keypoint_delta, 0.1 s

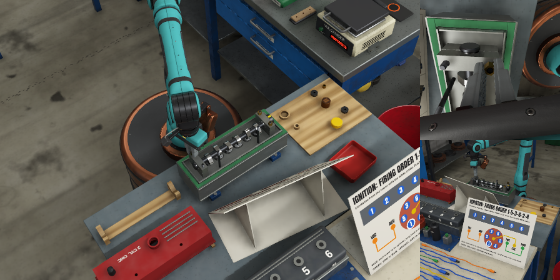R -154 1387 953, 0 100 0, -77 0 63, 12. Camera 1553, -6 81 58, 100 7 0

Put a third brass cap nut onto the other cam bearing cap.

R500501500488500505512500496
